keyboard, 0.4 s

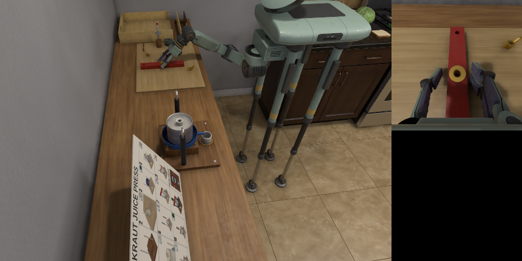R -198 864 1455, -66 74 -10, -15 0 99, 62. Base. Camera 907, 1 71 70, 100 -1 0

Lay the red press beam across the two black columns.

> f1 w1 x32
